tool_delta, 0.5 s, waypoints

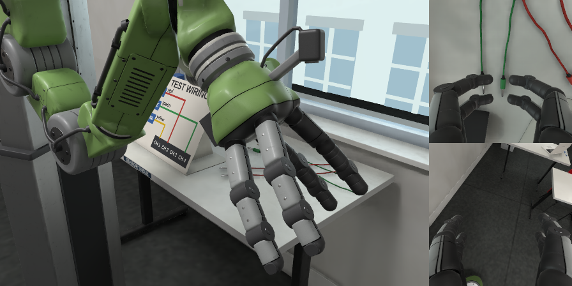R 92 190 286, 52 71 -48, -53 -18 -83, 126, tips 18 -74 147, 18 74 147, -18 74 147, -18 -74 147. L 187 545 1331, 0 100 0, -64 0 -77, 23, tips 18 20 131, 18 -20 130, -18 -20 130, -18 20 130. Base. Camera 609, 0 39 92, 100 0 0

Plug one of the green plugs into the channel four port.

R500500500r500500500 L500505532500500500501t500500500i500500500m500500500r500500500 B500500500
